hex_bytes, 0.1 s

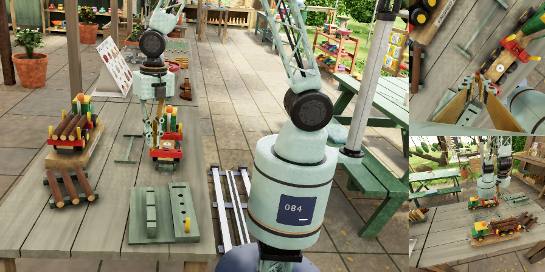R -140 550 1207, 1 100 0, 84 -1 54, 10. Base. Camera 667, 3 40 92, 100 -7 0

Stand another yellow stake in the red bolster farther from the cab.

8017FF806800800800DDC800800800
